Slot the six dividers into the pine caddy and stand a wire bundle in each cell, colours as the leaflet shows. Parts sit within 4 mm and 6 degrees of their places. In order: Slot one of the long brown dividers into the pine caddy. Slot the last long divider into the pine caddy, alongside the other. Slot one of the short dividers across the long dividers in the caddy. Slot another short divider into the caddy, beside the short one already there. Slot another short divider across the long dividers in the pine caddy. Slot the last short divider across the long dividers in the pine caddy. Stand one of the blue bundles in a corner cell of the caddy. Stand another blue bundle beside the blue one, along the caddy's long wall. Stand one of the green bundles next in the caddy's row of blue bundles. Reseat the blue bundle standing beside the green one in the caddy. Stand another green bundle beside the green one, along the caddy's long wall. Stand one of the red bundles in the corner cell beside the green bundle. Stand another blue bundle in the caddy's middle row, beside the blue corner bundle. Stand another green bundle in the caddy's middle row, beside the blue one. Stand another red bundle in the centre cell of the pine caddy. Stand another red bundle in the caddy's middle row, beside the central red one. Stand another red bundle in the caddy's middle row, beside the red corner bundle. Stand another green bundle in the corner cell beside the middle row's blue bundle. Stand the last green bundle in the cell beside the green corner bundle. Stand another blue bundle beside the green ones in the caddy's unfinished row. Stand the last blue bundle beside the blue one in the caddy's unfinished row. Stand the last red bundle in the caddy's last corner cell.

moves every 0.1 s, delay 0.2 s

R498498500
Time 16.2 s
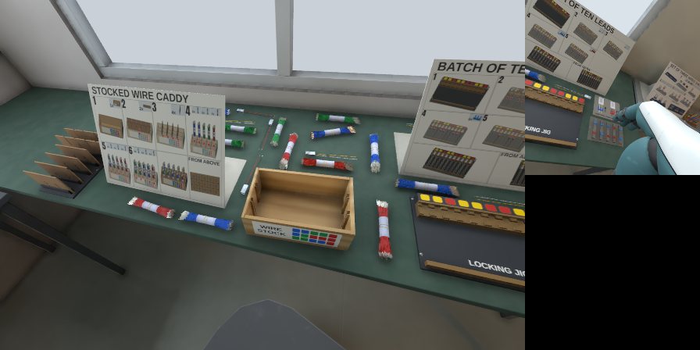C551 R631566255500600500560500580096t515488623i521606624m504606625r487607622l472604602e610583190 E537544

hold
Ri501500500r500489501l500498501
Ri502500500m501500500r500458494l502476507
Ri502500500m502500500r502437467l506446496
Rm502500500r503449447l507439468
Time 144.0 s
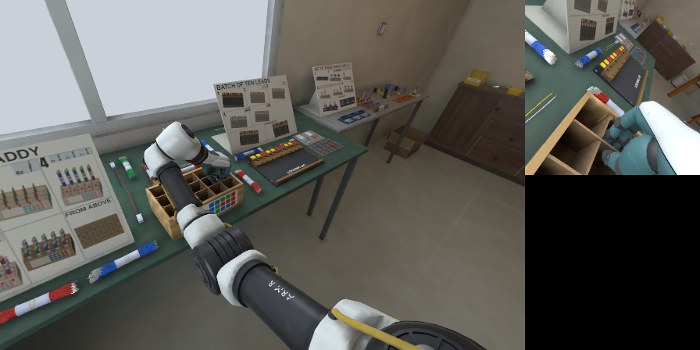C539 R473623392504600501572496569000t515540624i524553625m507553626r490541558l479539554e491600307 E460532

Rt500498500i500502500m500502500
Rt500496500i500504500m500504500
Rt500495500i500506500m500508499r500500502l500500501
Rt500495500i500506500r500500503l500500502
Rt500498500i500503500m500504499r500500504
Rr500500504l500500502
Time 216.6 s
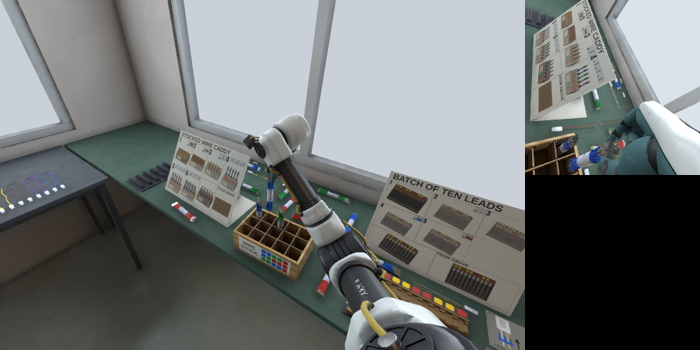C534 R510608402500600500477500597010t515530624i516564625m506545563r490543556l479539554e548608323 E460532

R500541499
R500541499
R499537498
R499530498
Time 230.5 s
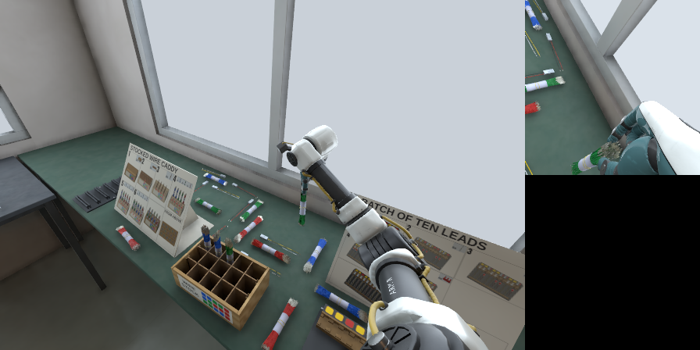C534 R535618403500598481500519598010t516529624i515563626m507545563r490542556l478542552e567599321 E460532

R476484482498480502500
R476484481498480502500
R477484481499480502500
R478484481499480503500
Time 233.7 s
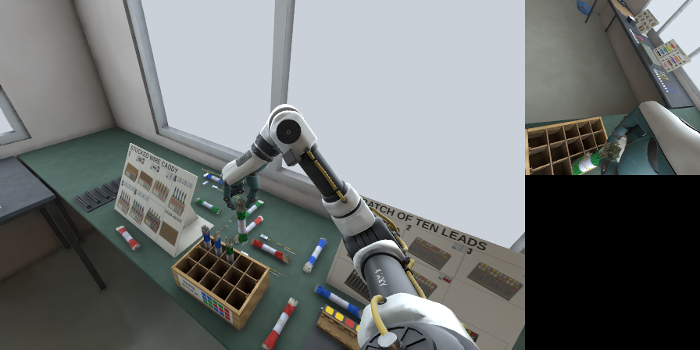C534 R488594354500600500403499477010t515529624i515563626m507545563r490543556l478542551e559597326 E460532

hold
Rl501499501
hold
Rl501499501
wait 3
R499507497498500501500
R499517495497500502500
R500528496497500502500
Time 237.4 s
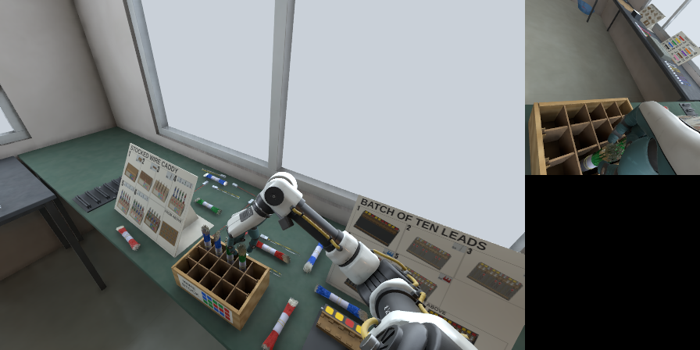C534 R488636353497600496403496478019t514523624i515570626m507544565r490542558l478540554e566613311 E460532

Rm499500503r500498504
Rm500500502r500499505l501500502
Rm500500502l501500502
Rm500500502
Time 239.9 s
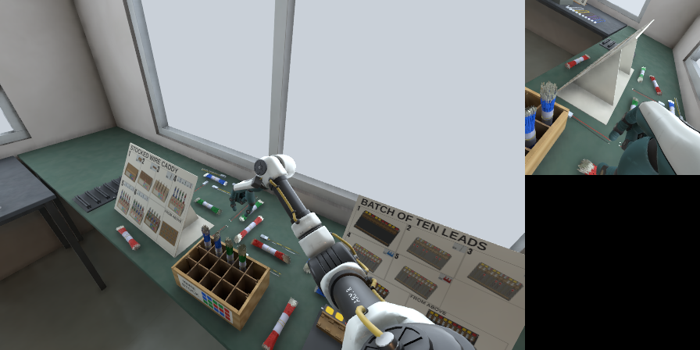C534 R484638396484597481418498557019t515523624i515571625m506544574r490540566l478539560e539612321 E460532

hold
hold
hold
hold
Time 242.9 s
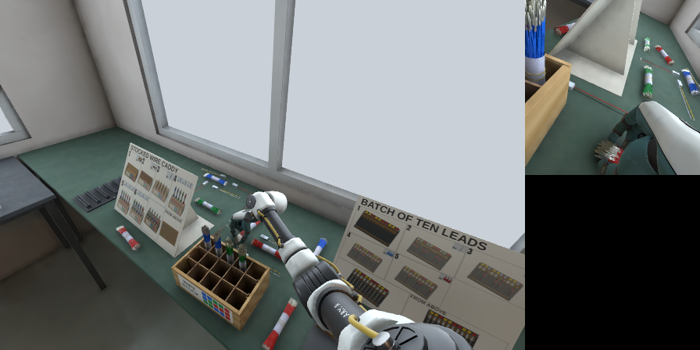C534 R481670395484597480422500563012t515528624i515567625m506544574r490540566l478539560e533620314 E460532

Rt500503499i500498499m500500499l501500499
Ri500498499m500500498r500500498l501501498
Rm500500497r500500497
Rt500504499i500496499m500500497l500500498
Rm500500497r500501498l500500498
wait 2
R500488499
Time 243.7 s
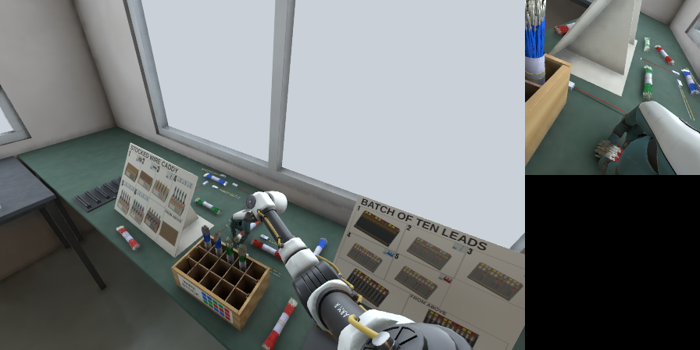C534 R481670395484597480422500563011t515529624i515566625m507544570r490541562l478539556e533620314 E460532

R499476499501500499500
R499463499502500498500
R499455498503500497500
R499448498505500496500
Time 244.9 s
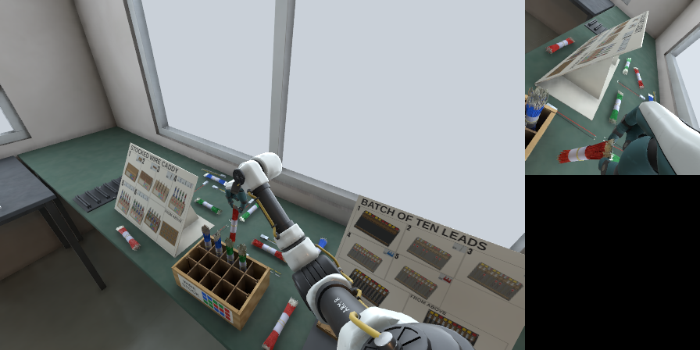C534 R481631395500600500422500563011t515529624i515566625m507544570r490541562l479539556e532617317 E460532

hold
R501489500501501500500t500508498i501492498r500500499
R503480502501502499500t501514497i502486497m500500498r500500498l500501498
R505470504500503499500t502517495i503483495m500500497r500500497l501501498
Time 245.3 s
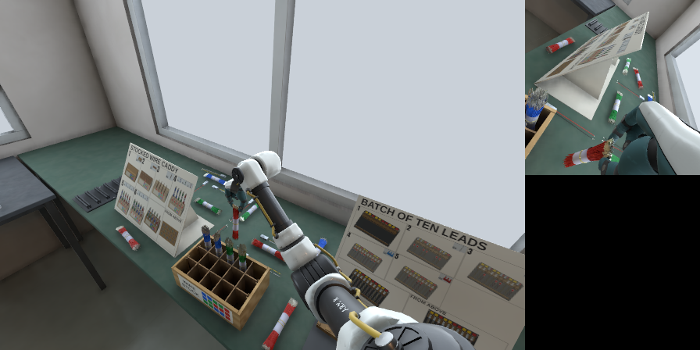C534 R481629395500600500423500564010t515530624i515566625m507544569r490541562l478540556e532617317 E460532

R506466505499503499500t502517495i503483495m500500497l501501498
R507463505499504500500m500500497r500501497l500501498
R507466504500504500500m500500497l500500498
R506471502500503500500r500501497l500501498
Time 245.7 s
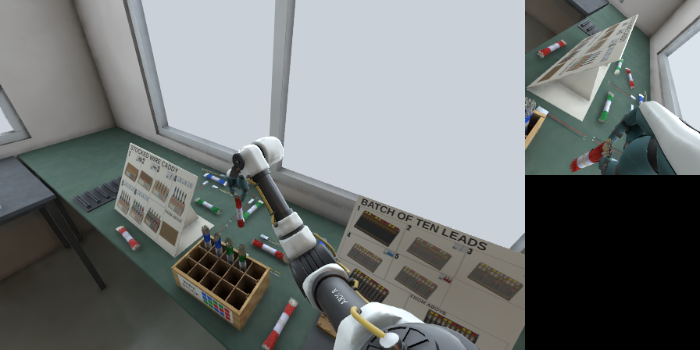C534 R483618397501600499426502567009t515531624i516565625m507544566r490541559l479541553e531611322 E460532

R504477501500502500500
R502486500m500501499r500501498l500501499
hold
hold
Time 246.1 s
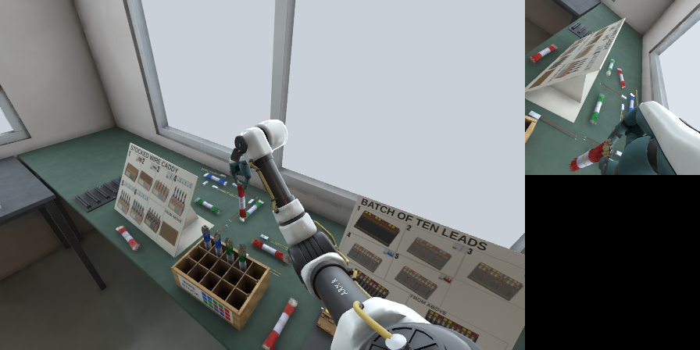C534 R485609398501600499428501569009t515531624i516565625m507544564r490542556l478542551e530607325 E460532

hold
R500499498
Re502497498
Re502494496
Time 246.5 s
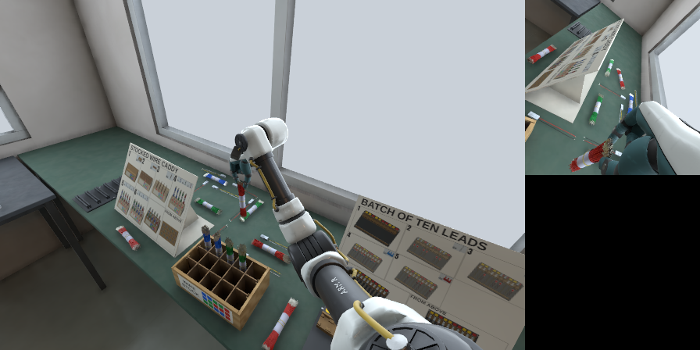C534 R485610398501600499428502569009t515531624i516565625m507545563r490543556l478542551e530607325 E460532

Re503491495
Re503490494
R500500498e504488493
Re504486492
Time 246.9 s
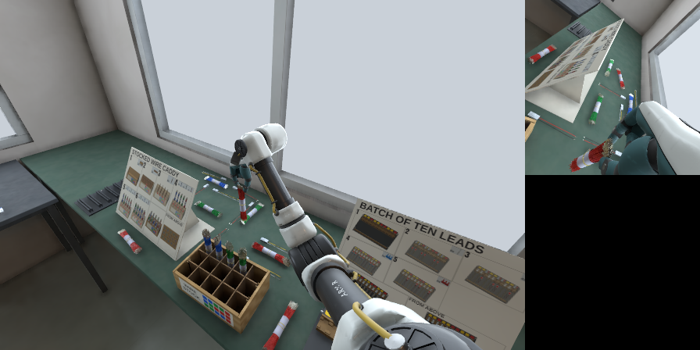C534 R484614399501600499428502569009t515531624i516565625m507545563r490543556l478542551e530609324 E460532

Re504485492
Re504485492
Re503485492
Re503485493
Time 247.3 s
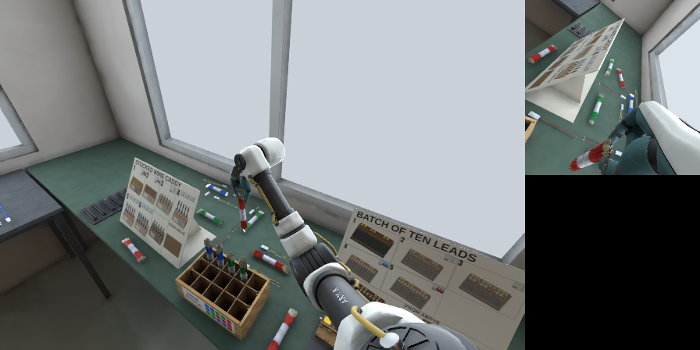C533 R483624401501600499428502569009t515531624i516565625m507545563r490543556l478542551e530613322 E460532

R500498499e502485494
Re502487495
R499498498e502489496
Re501491496
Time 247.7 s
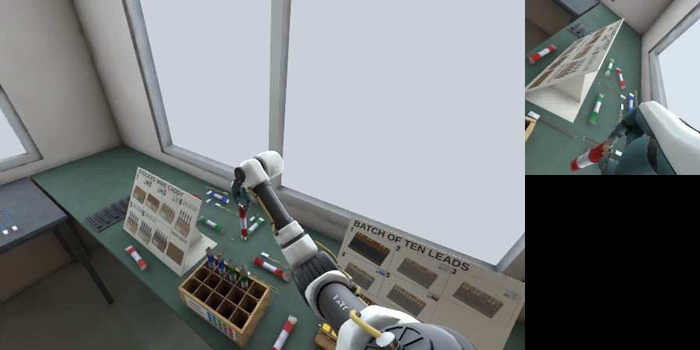C533 R482632402501600499428502569009t515531624i516565625m507545563r490543556l478542551e530616321 E460532

hold
R500497498e501495499
hold
hold
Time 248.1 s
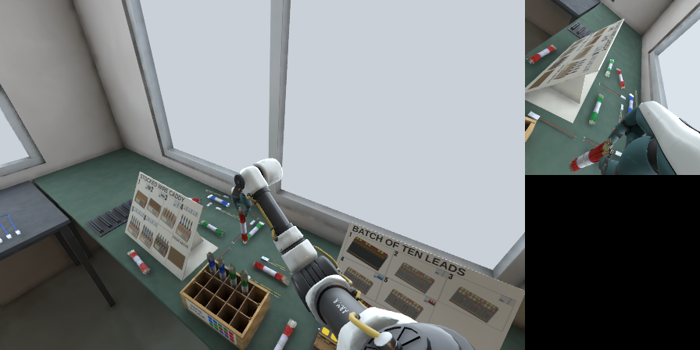C533 R482636402501600499428502569009t515531624i516565625m507545563r490543556l478542551e530617319 E460532

hold
hold
R500497499
Rt503517495m500500499
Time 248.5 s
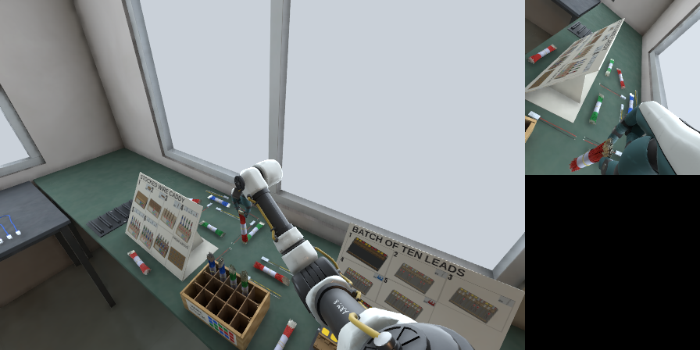C533 R482636402501600499428502569009t515531624i516565625m507545563r490543556l478542551e530617319 E460532

B500506494
B499518483
B499533470
B499545459
B499552452
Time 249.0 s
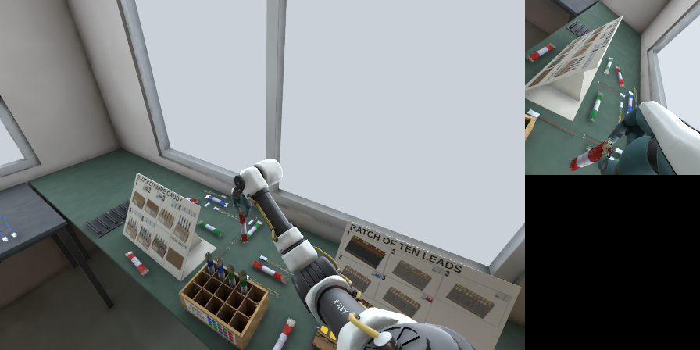C533 R480637400501600498428502569009t516531624i516565625m507545562r490543556l478542551e527617316 E460532

B499554449
B499551452
B499545458
B499532469
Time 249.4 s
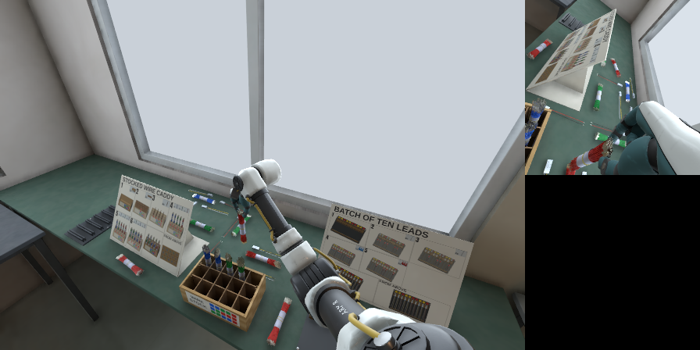C532 R481636402501600499428501569009t516531624i516565625m507545562r490543556l478542551e529617318 E460532

B500518483
hold
hold
hold
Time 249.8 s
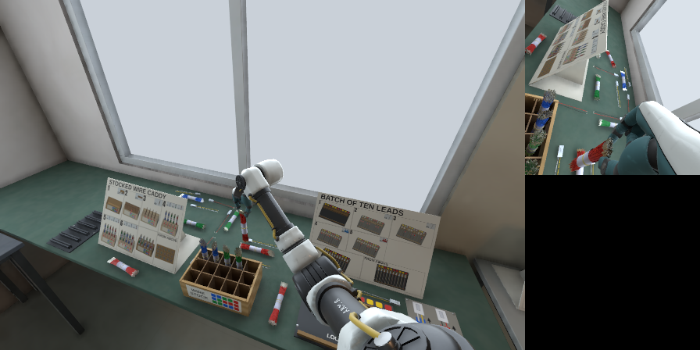C532 R483636403501600499428501569009t516531624i516565625m507545562r490543556l478542551e532617321 E460532

hold
hold
hold
hold
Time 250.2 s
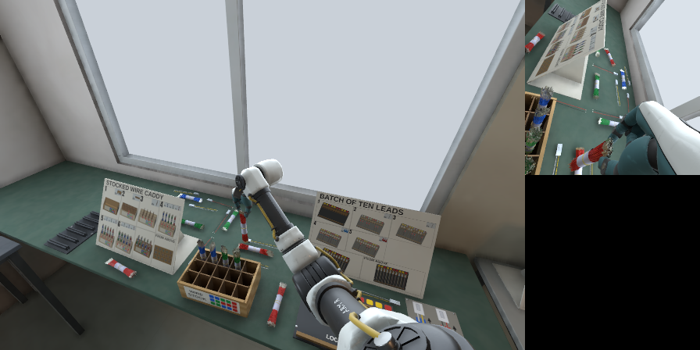C533 R482636402501600499428501569009t516531624i516565625m507545562r490543556l478542551e529617319 E460532

hold
hold
hold
R504492492500502499500
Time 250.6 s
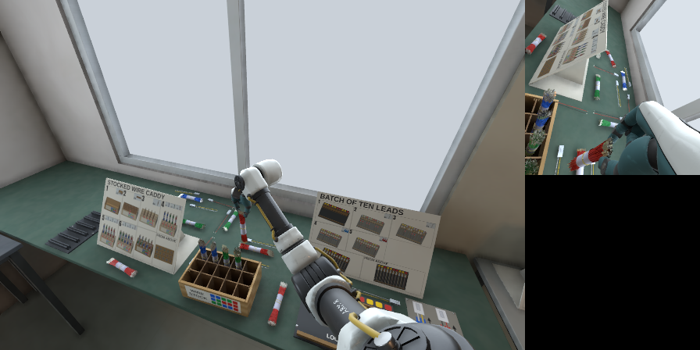C532 R482636402501600499428502569009t516531624i516565625m507545562r490543556l478542551e530617320 E460532

R508486485501505498500
R513479478502508497500
R515476473502509496500
R514473467502511497500
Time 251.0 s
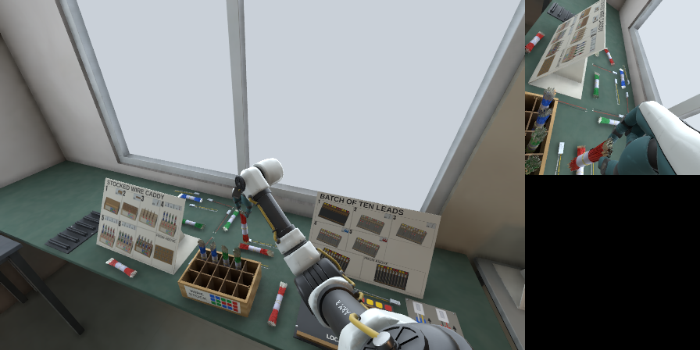C533 R484633399503600500431502572009t516531624i516565625m507545562r490543556l478542551e534619317 E460532

R511473463502512499500
R506479464501512501500
R501485469499511503500
R498492476498508504500
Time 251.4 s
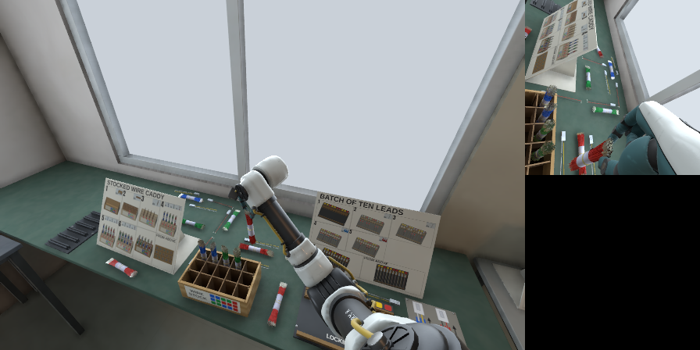C533 R489623386505600503443501582009t516531624i516565625m507545562r490543556l478542551e540623313 E460532

R498496484498506504500
R499499492
R499499496499501501500t500517495
hold
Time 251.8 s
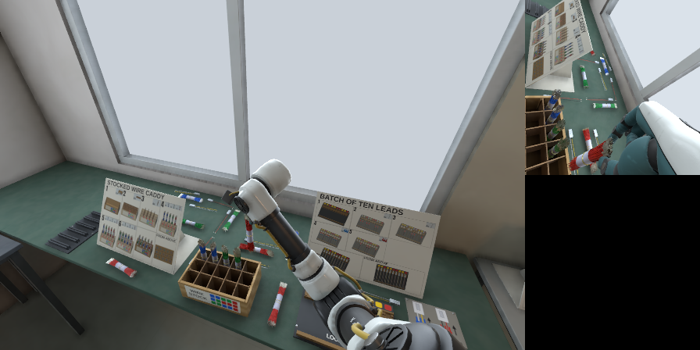C532 R489621378500600501453500588009t516531624i516565625m507545562r490543556l478542551e542625311 E460532

hold
hold
hold
R499498499
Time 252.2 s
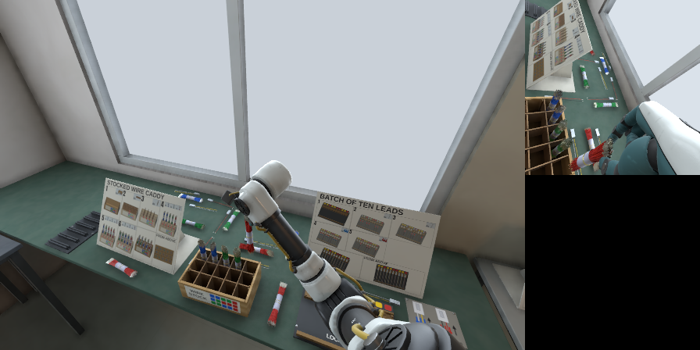C532 R489621377500600500453500588009t515531624i516565625m507545562r490543556l478542551e542624311 E460532

hold
hold
Rt502517495l501499501
hold
hold
Rl501499501
hold
Rl501499501
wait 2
R499498499
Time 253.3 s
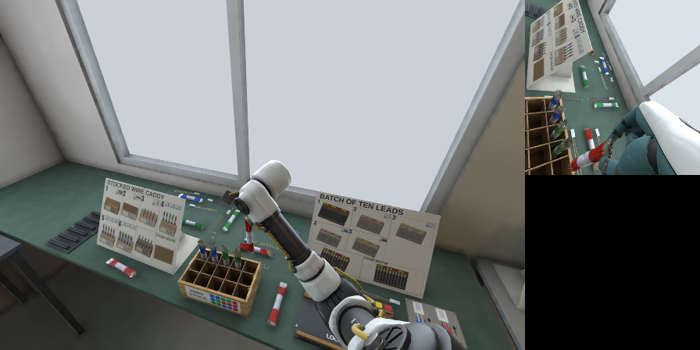C532 R489621377500600500453500588009t515531624i516565625m507545562r490543556l479540552e541624311 E460532

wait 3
R499507498
R499518499
R499529499
R499537499
R499544499
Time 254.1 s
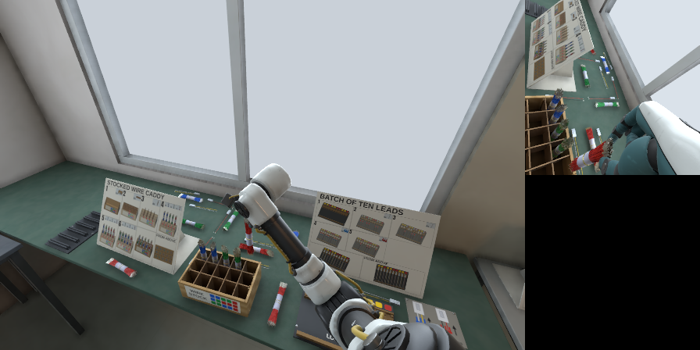C532 R489628377500600500453500588009t515531624i516565625m507545562r490543556l479540552e542627307 E460532

R499547499
R499546499
R499543499
R500537499
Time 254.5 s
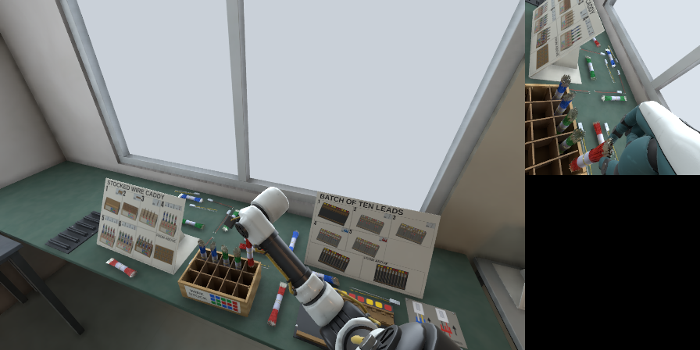C532 R489645377500600500453500588009t515531624i516565625m507545562r490543556l479540552e543633298 E460532

R500530499
R500521499
R499514498
R499506499
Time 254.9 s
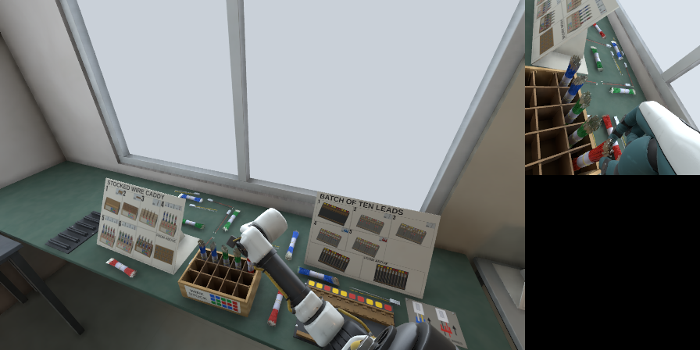C532 R489661378500600500453500588009t515531624i516565625m507545562r490543556l479540552e543636293 E460532

R499501499
R500499499
hold
hold
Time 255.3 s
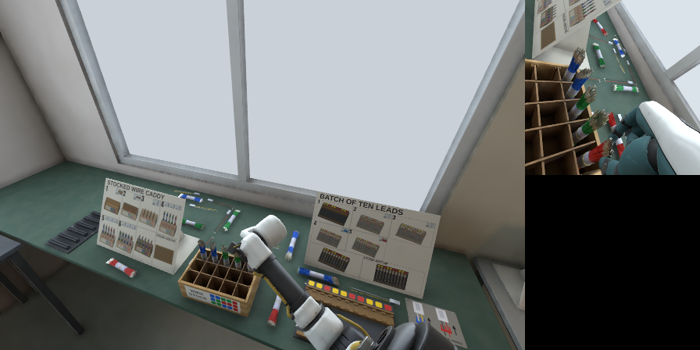C532 R489663378500600500453500588009t515531624i516565625m507545562r490543556l479540552e543636292 E460532

Rt501509498i501491498l500499501
Rt500501500i500499500l500500501
Rt500498500i500502500l500501500
Rt500496500i500504500l500501500
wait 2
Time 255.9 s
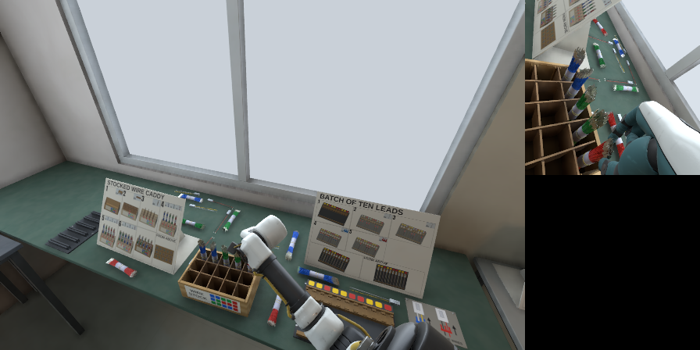C532 R489663378500600500453500588013t515528625i515568625m507545562r490543556l479540553e543636292 E460532

Rt500497500i500499500m500499504r500499502l500500502
Ri500499500m500498507r500498506l500500503
Ri499500500m500498508r500499505l500500503
Ri500501500m500500506r500499503l500500503
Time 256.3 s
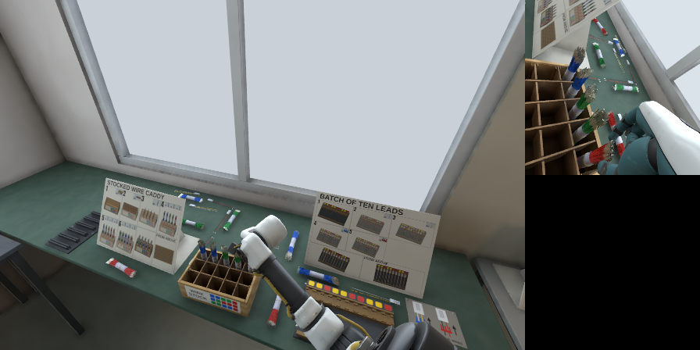C532 R489663378500600500453500588016t514525625i515569625m507544566r490542558l478540554e543636292 E460532

Ri500501500m499501505r500500502
Rr500500502
Rr500500502l501500502
R499497499t501499500i500501500m500500501r500500502
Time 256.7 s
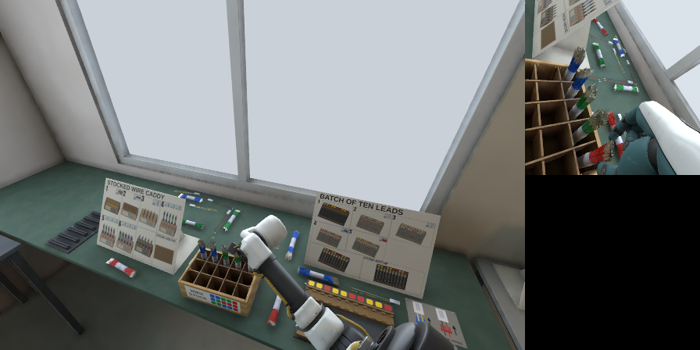C532 R489663378500600500453500588018t514524625i515570625m506543573r490541563l478540558e543636292 E460532

R499489499r500500502
R499479499r500500502l500499501
R500474500501499500500
R502476502501496499500r500499501
R505483505502491497500
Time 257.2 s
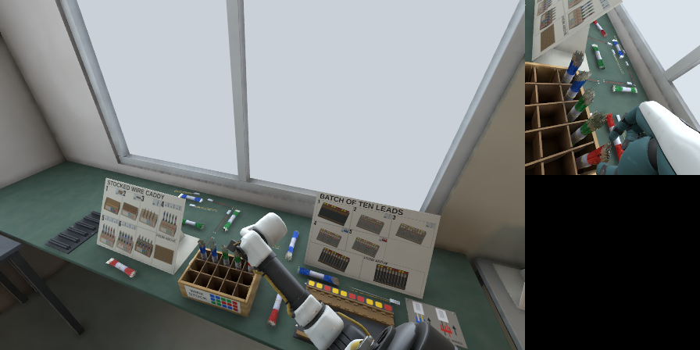C532 R489657378500600500452500588019t515523625i515571625m506543574r490541565l478539559e543635294 E460532

R508491508503487496500
R512497511504485495500
R517501512504483494500
R521504514503482493500
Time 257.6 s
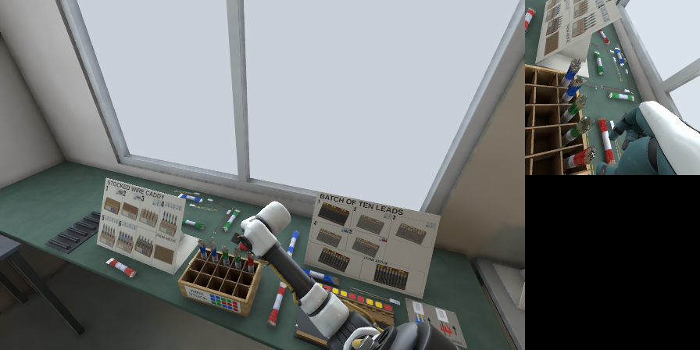C532 R491652380504600504441499581019t515523625i515571625m506543574r490540566l478539559e549631299 E460532

R524506515503483493500
R527508517503483494500
R531511518504483494500
R536513519504483495500
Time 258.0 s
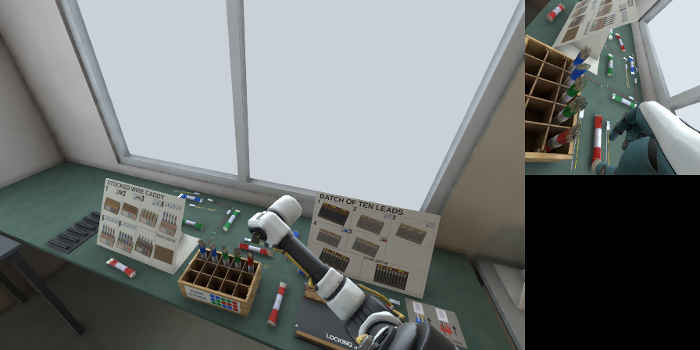C532 R501655387512599510423503564019t515523625i515571625m506543574r490540566l478539559e559624304 E460532

R539515519504483496500
R536515517504486499500
R531515513504489501500
R523514509503493503500
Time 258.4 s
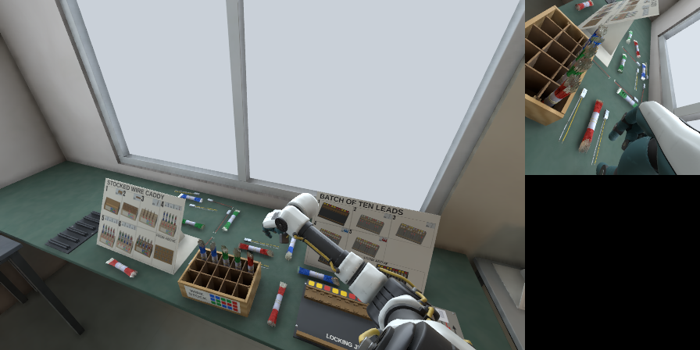C533 R517662396514597520409505542019t515523625i515571625m506543574r490540566l478539559e570615307 E460532

R517512506503495503500
R509507502
hold
hold
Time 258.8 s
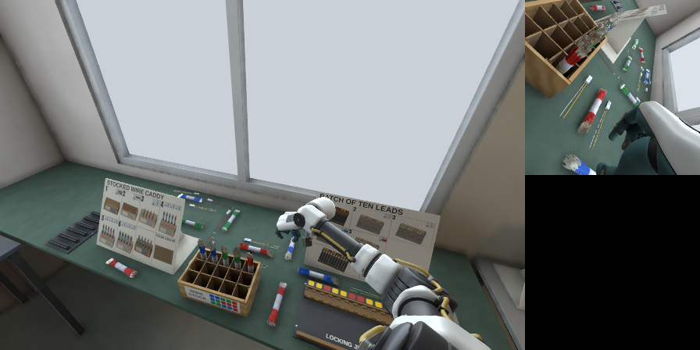C533 R525667399509597524406500535019t515523625i515571625m506543574r490540566l478539559e574611308 E460532

R499507500
R500518502
R501529505500501500500
R502535506
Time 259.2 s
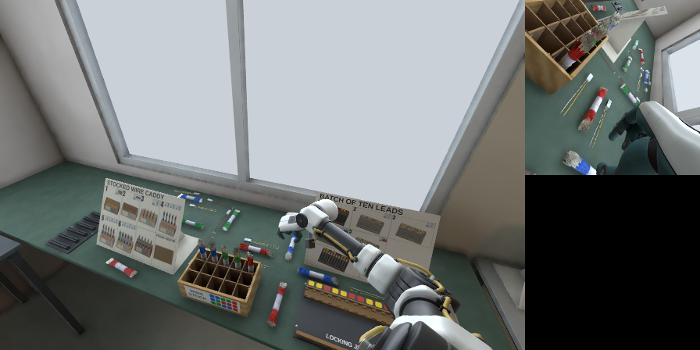C532 R525671400509597524406500535019t515523625i515571625m506543574r490540566l478539559e571613308 E460532

R502539506
R501539505
R501534504
R501527503
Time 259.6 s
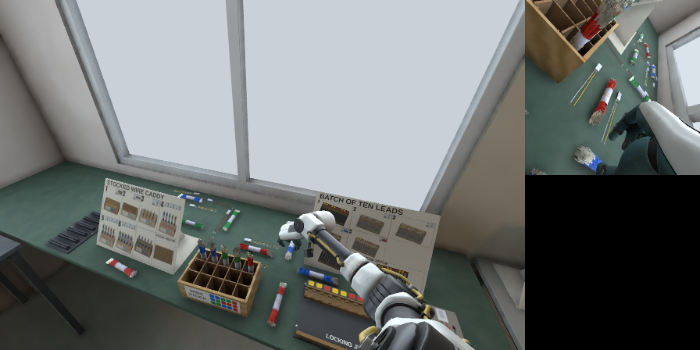C533 R526687403509597524407500536019t515523625i515571625m506543574r490540566l478539559e560619309 E460532

R501519502
R500513501
hold
R499500499
